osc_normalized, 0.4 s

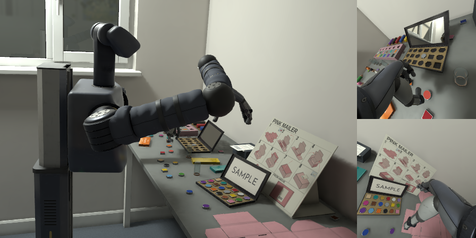R 508 36 318, 0 0 -100, 100 0 0, 96, tips 15 -12 123, 21 106 124, 4 106 125, -13 107 122, -28 104 102. L 376 597 51, 11 -2 -99, -59 -81 -5, 20, tips 17 -22 106, 17 -71 108, 6 -43 74, -10 -40 66, -21 -40 59. Base. Camera 124 -1328 659, 13 96 -24, 99 -12 6

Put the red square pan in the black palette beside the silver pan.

[0.000, 0.000, 0.000, 0.000, 0.000, 0.000, -1.00, 0.000, 0.000, 0.000, 0.000, 0.000, 0.000, 0.000, 0.000, 0.000, 0.000, 0.000, 0.000, 0.000, 0.000, 0.000, -0.228, -0.189, 0.099, 0.033, 0.073, 0.439, 0.57, 0.000, 0.000, 0.000, 0.000, 0.000, 0.000, 0.000, 0.000, 0.000, 0.000, 0.000, 0.000, 0.000, 0.000, 0.000, 0.000, 0.000, 0.000]
